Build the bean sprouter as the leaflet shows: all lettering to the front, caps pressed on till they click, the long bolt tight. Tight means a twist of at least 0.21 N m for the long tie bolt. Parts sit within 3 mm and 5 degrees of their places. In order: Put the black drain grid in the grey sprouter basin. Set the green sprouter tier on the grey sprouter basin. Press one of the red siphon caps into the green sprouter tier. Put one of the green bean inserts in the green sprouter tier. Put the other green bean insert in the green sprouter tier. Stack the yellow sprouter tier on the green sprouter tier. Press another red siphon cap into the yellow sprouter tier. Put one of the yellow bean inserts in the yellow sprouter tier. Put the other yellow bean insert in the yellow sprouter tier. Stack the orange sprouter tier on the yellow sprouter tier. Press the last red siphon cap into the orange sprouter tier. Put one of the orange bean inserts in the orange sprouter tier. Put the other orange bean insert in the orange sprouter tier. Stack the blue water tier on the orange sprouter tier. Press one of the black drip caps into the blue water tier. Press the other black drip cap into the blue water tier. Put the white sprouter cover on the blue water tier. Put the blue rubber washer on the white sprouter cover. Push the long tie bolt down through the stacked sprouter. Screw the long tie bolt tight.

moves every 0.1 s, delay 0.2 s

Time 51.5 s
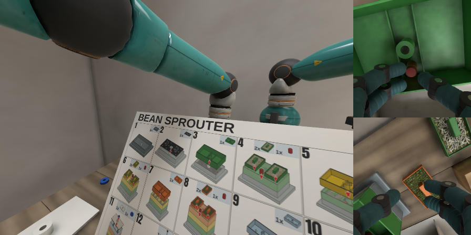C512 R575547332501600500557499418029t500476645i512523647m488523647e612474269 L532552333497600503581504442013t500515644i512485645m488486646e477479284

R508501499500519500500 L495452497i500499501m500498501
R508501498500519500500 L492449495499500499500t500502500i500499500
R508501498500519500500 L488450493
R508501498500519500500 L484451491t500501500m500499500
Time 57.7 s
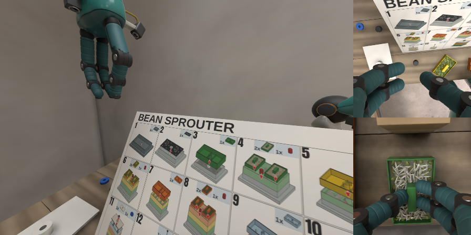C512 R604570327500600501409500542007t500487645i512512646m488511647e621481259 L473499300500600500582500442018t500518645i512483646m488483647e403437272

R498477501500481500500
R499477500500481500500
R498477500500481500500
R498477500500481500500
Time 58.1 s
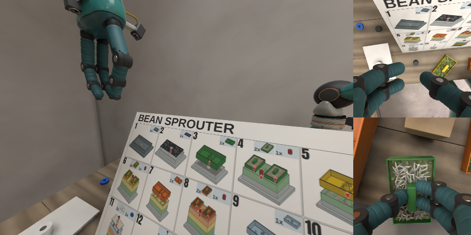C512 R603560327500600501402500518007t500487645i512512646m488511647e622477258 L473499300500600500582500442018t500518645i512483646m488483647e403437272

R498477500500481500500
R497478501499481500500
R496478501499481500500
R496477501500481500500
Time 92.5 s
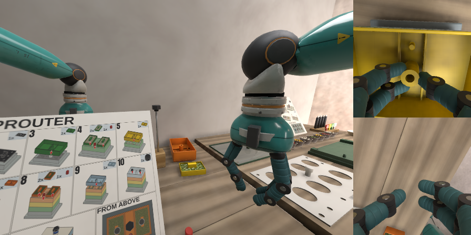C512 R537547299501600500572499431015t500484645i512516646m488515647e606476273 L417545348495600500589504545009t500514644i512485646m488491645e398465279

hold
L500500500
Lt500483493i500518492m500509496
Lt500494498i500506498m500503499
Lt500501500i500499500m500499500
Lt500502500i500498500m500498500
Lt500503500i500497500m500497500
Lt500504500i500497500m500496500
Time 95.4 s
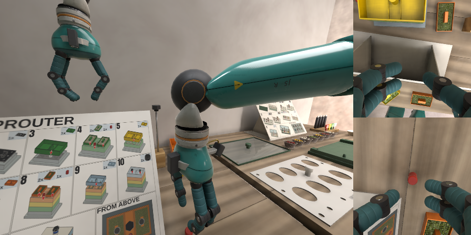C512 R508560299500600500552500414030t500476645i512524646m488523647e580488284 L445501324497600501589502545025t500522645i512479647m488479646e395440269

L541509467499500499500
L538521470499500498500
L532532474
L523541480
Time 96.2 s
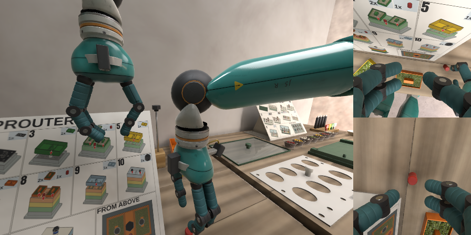C512 R508560299500600500552500415030t500476645i512524646m488523647e580488284 L472520301499600499589501545025t500522645i512479647m488479646e404441275

hold
L500500500
hold
R500501500
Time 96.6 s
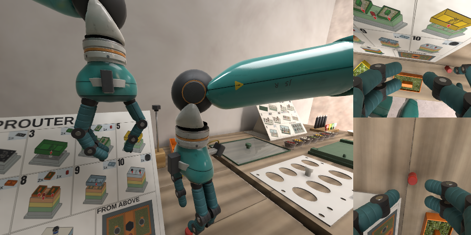C512 R508560299500600500552500415030t500476645i512524646m488523647e580488284 L473526301500600499590501544025t500522645i512479647m488479646e406444278

R500507500
R500513500
R500516500500500499500
R500516500t500503500i500496500m500496500
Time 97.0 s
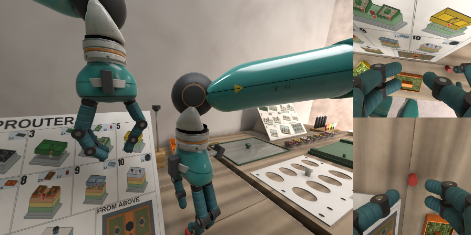C512 R508562299500600500552500414030t500476645i512524646m488523647e580488284 L473526301500600499590500544025t500522645i512479647m488479646e406444278

R500517500t500504500i500495500m500495500
R500517500m500495500
R500514500t500504501i500495500m500495500
R500511499t500504501i500495500m500495500
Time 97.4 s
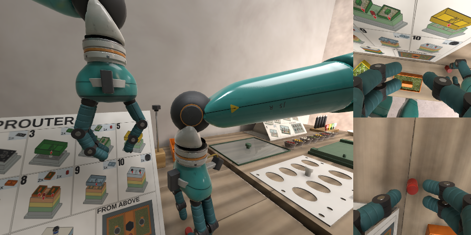C512 R508569299501600500552499415024t500479645i512520646m488520647e579492283 L473526301500600499590500544025t500522645i512479647m488479646e405444278

R500507499t500504500i500495500m500495500
Rt500505500i500495500m500495500
Rt500506500i500495500m500495500
Ri500495500m500495500
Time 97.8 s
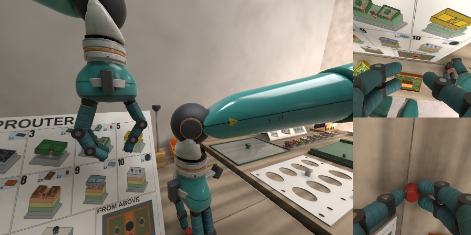C512 R508573298501600500552499415014t500483646i512515646m488514647e578495283 L473526301500600499590500544025t500522645i512479647m488479646e405444278

Rt500500499i500495500m500499500
Rt500503498i500498499m500497498
Rt500507497i500497498m500495498
Rt500510497i500496498m500494498
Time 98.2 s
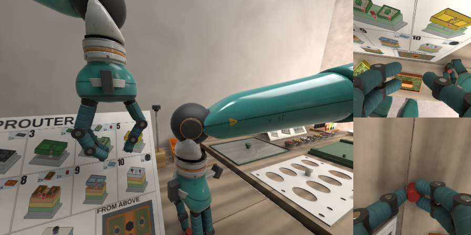C512 R508573298501600500552500415009t500485646i512511647m488512647e578495283 L473526301500600499590500544025t500522645i512479647m488479646e405444278

Rt500508497i500496498m500496498
Rm500495498
Rt500506498i500495498m500494498
hold
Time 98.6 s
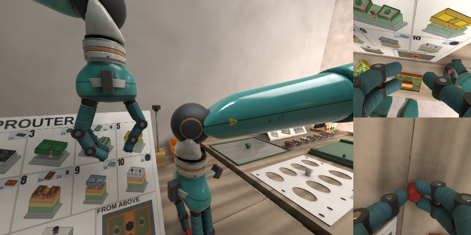C512 R508573298501600500552500415007t500487645i512512647m488511647e578495283 L473526301500600499590500544025t500522645i512479647m488479646e405444278

hold
R503489503t500507497
R508476507500499500500
R514465513499498500500i500494498
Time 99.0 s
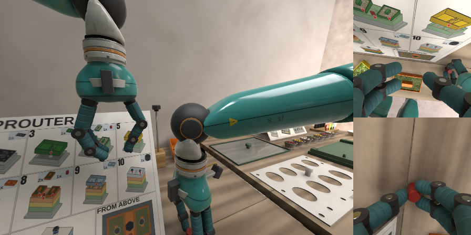C512 R508573298501600500552499415007t500487645i512511646m488511647e578495283 L473526301500600499590500544025t500522645i512479647m488479646e405444278

R519460516499497500500m500493497
R522455520499496500500t500507497
R524455521499496499500t500508497
R525455522499496499500
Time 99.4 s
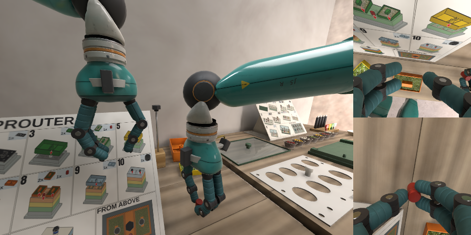C512 R514557304500600499555499416007t500487645i512511646m488511647e584487283 L473526301500600499590500544025t500522645i512479647m488479646e405444278

R525456523
R526456523500497500500
R527457523499496499500i500493497
R528458524499496499500
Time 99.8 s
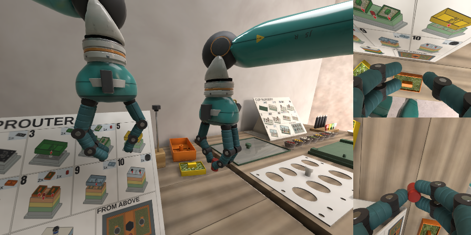C512 R524540313501600498558498419006t500487645i512511646m488511646e591475281 L473526301500600499590500544025t500522645i512479647m488479646e405444278

R527459525500496499500
R529460526500497499500
R530462527499497499500
R532467528499497499500
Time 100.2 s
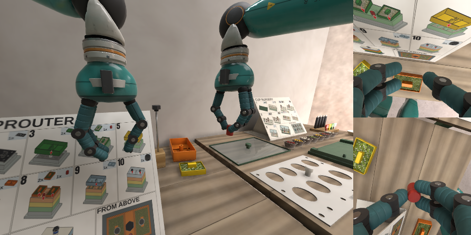C512 R537520325502600498563497423006t500487645i512511646m488511646e594466279 L473526301500600499590500544025t500522645i512479647m488479646e405444278

R531473527500497500500
R526482523500497500500
R520490518500498499500
R511497510
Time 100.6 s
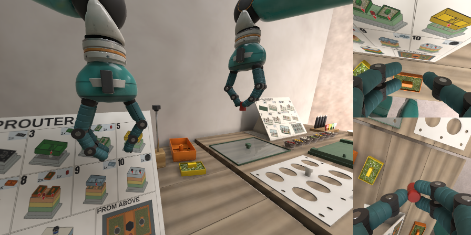C512 R550506337502600497567496425006t500487645i512511646m488511646e594460279 L473526301500600499590500544025t500522645i512479647m488479646e405444278

hold
hold
R500500500
hold
B500500505
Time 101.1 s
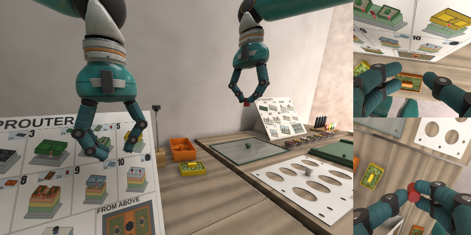C512 R554505340503600497568496426006t500487645i512511646m488511646e592459279 L473526301500600499590500544025t500522645i512479647m488479646e406444278

B500500513
B500500523
L499500500 B500500532
B500500541
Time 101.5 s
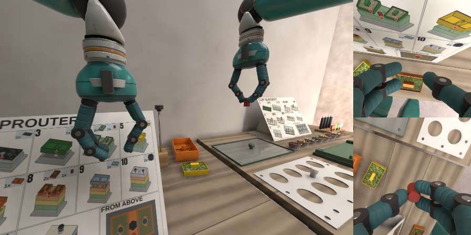C512 R554505340503600497567496426006t500487645i512511646m488511646e593459279 L473526301500600499590501544025t500522645i512479647m488479646e406444278

B500501548
B500501556
B500500563
B500500569
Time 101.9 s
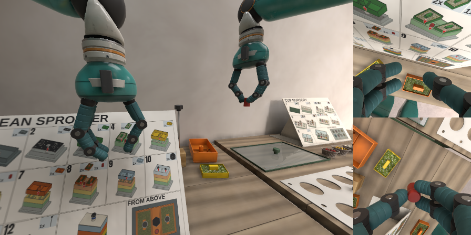C512 R554505340503600497567496426006t500487645i512511646m488511646e594459277 L473526301500600499590500544025t500522645i512479647m488479646e407444280

B500501573
B500501577
B500500580
B500500581
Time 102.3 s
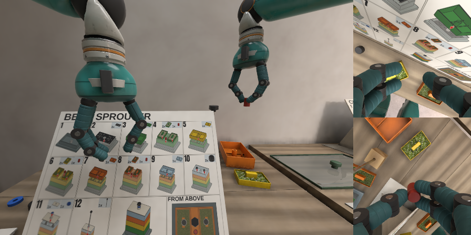C512 R554505340503600497567496426006t500487645i512511646m488511646e594459277 L473526301500600499590500544025t500522645i512479647m488479646e408444280

R501500500501500500500 B500501582
B500501581
B500500580
B500500577
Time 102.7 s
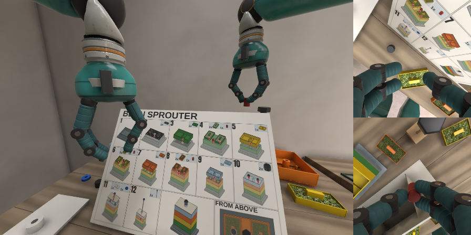C512 R554505340503600497567496426006t500487645i512511646m488511646e594459276 L473526301500600499590500544025t500522645i512479647m488479646e408444281

B501500574
B501501569
B500501563
B500501556
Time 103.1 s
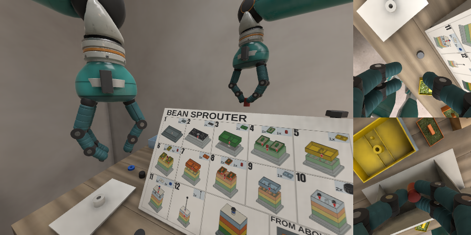C512 R554505340503600497567496426006t500487645i512511646m488511646e592459279 L473526301500600500590500544025t500522645i512479647m488479646e405444278

B500500549
B500500541
B500500532
B500500522
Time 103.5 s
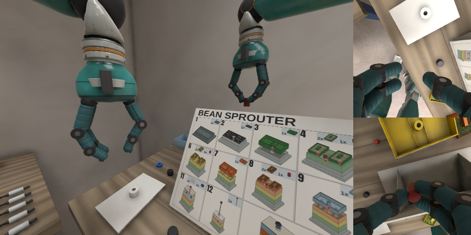C512 R554505340503600497567496426006t500487645i512511646m488511646e594459278 L473526301500600499590500544025t500522645i512479647m488479646e407444279

B500500513
hold
hold
R510502503
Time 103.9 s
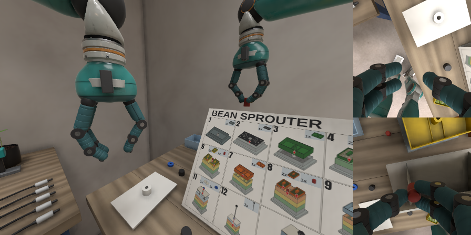C512 R554505340503600497567496426006t500487645i512511646m488511646e592459279 L473526301500600499590500544025t500522645i512479647m488479646e406444278

R521505507
R532511511
R538518513
R541524513500501500500
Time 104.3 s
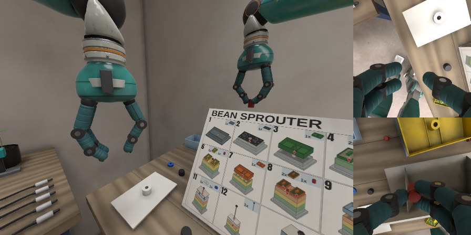C512 R560506342503600498568496426006t500487645i512511646m488511646e594459279 L473526301500600499590500544025t500522645i512479647m488479646e405444278

R541527513
R540530513
R537532513
R533533512
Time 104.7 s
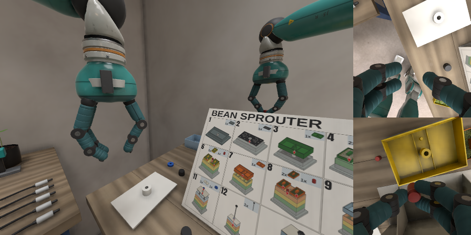C512 R578517348503600497567496426006t500487645i512511646m488511646e597464278 L473526301500600499590500544025t500522645i512479647m488479646e405444278

R529532510
R521526507
R513519504501501499500
R505510502
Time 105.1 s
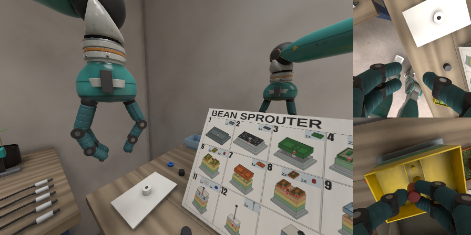C512 R592530353503600497567496426006t500487645i512511646m488511646e596471279 L473526301500600499590500544025t500522645i512479647m488479646e405444278

hold
R500500501
hold
R500500500
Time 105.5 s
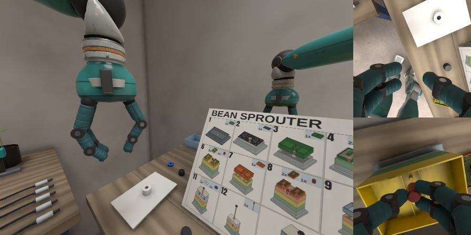C512 R594534353504600498566496425006t500487645i512511646m488511646e595474280 L473526301500600499590500544025t500522645i512479647m488479646e405444278

R500500500
R500503500499500500500
R499507501499499500500
R499509501
R500510501
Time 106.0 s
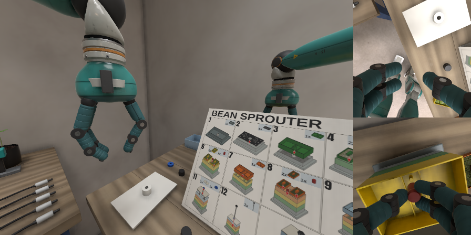C512 R594535353504600498566496425006t500487645i512511646m488511646e594474280 L473526301500600499590500544025t500522645i512479647m488479646e405444278

R500514500
R500518500
R500517500
R500513500
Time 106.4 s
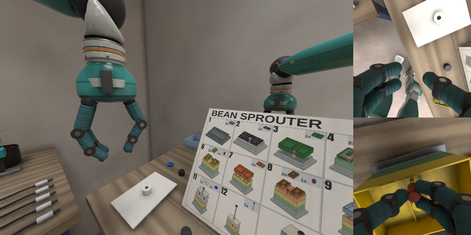C512 R594539354504600497567495426006t500487645i512511646m488511646e593477281 L473526301500600499590500544025t500522645i512479647m488479646e405444278

R500511500
R500510500
R500506500
hold
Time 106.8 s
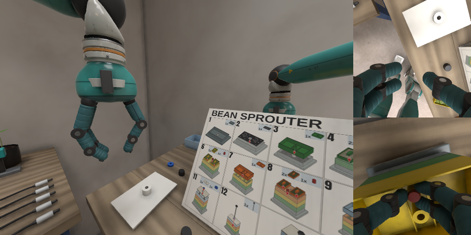C512 R594545354504600497567495426006t500487645i512511646m488511646e592480281 L473526301500600499590500544025t500522645i512479647m488479646e405444278

hold
hold
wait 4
R499502500t500515493i500489495m500488495
R499504500t500522488i500483492m500482491
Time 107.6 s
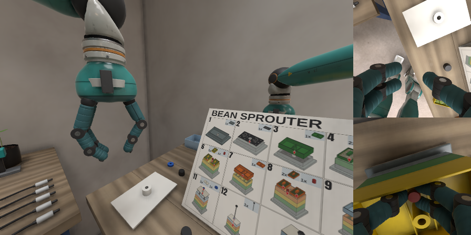C512 R594547354504600497567495426006t500487645i512511646m488511646e592481281 L473526301500600499590500544025t500522645i512479647m488479646e405444278

R500505500t500523488i500482492m500481491
R501505501i500482491
R500506500
R500507500
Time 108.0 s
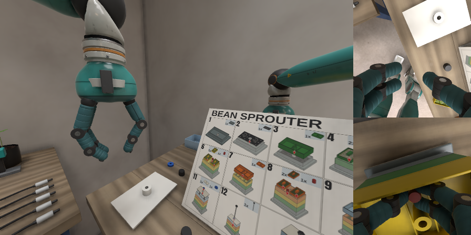C512 R594548354504600497567495426004t500489644i512510646m488510646e592481281 L473526301500600499590500544025t500522645i512479647m488479646e405444278

Rm500483492
hold
R501501500
R501498500
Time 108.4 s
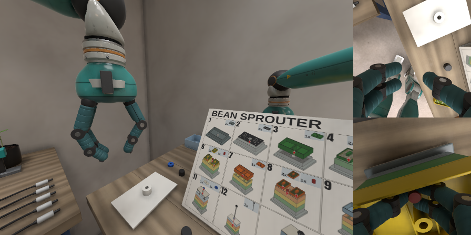C512 R594549354504600497567495426003t500489644i512510645m488508645e591482281 L473526301500600499590500544025t500522645i512479647m488479646e406444278

R501497500
hold
hold
hold
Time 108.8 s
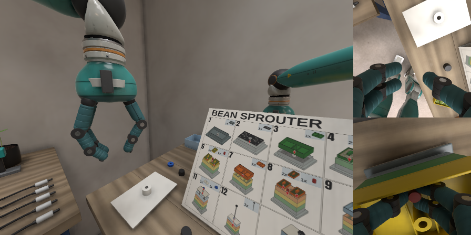C512 R594548354504600497567495426004t500489645i512510645m488509646e592481281 L473526301500600499590501544025t500522645i512479647m488479646e405444278

Rt500517492i500486494m500488495
Rt500506497i500495498m500496498
Rt500499500i500501500m500501500
Rt500498500i500502500m500502500
Rt500497500i500503500m500503500
Rt500497500i500503500
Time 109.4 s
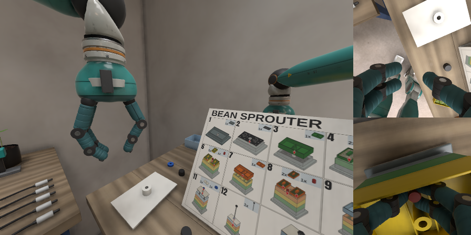C512 R594548354504600497567495426006t500487645i512512646m488510646e592481281 L473526301500600499590500544025t500522645i512479647m488479646e405444278

Rm500502500
Rt500499500
Rm500501499
hold
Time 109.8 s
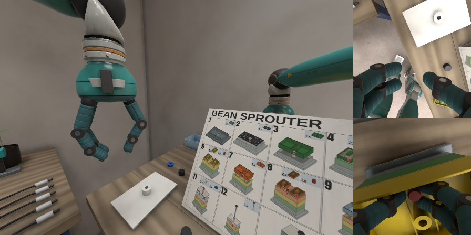C512 R594548354504600497567495426013t500484645i512515646m488513646e592481281 L473526301500600499590500544025t500522645i512479647m488479646e405444278

hold
Rm500502501
Rt500499500i500501500m500502501
R500498500m500503501 L501500499500499500500t500503500i500497500m500497500
R500488500t500498500i500502500 L507501496500495500500
R500477500 L515502493500491500500
R500467498 L523504489500487500500
R499462494500500501500 L528507486500483500500
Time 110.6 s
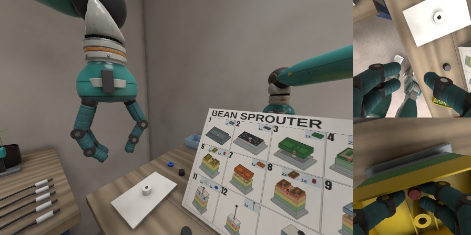C512 R594546354504600497567495426016t500483645i512516646m488516646e592480281 L474526300500600499588501547029t500524645i512478647m488478646e406444278

R499455487 L530510484500481500500
R499451480500500501500 L530513484500480500500
R498448477501500502500 L530514485500480499500e532501510
R497450475 L530515486500480499500e532500508
